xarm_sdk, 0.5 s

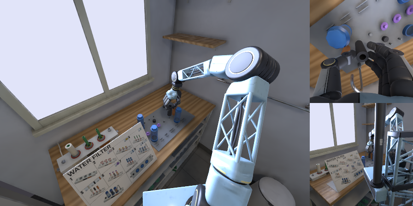R 756 -14 970, -1 14 -99, -10 99 14, 31, tips 0 -27 175, 30 23 177, 0 27 178, -30 24 178. Base. Camera 25 195 1636, 76 -8 -64, -10 -99 0
arm.set_servo_cartesian([756.5, -14.4, 970.1, 172.2, -0.1, -174.4])
arm.set_gripper_position(173)
arm.move_thumb(0.0, -26.8, 175.4)
arm.move_index(30.3, 23.4, 177.1)
arm.move_middle(0.0, 27.5, 178.3)
arm.move_ring(-30.3, 23.8, 177.8)
base.move(0.0, 0.0, 0.0)

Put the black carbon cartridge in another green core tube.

arm.set_servo_cartesian([753.1, -3.1, 983.5, 172.2, -0.1, -173.9])
arm.set_gripper_position(91)
arm.move_thumb(0.0, -24.0, 174.6)
arm.move_index(30.3, 23.6, 177.0)
arm.move_middle(0.0, 23.5, 177.3)
arm.move_ring(-30.3, 24.4, 177.9)
base.move(0.3, 0.0, 0.0)
